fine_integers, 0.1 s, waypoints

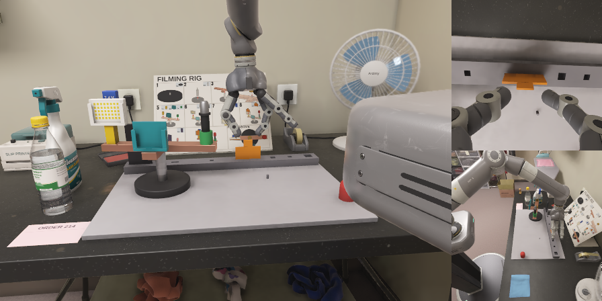R 716 -53 125, -2 -4 -100, -34 -94 5, 39, tips 0 -33 175, 30 124 157, 0 30 178, -30 125 157. Camera -33 357 330, 87 -39 -30, -42 -91 -2
71567,-5279,12464,30496,-5380,-154,3949,0,-3270,17541,3034,12444,15683,0,3009,17837,-3034,12464,15699

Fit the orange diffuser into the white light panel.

71573,-5240,12480,30484,-5383,-137,3593,0,-2970,17641,3034,12451,15675,0,2809,17837,-3034,12366,15779
